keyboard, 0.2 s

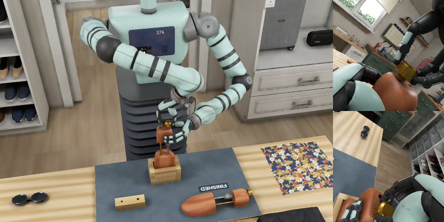R -5 868 1017, 12 99 -7, -94 14 32, 19, tips 14 25 104, 21 56 105, 5 58 105. L -20 921 1022, -99 4 -17, -16 5 99, 50, tips 13 -8 105, 17 -70 106, 3 -71 105. Base. Camera 1153, -1 62 78, 100 1 0

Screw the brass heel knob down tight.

R> e24 l1 x14 thumb -1 -4 2 L> x15
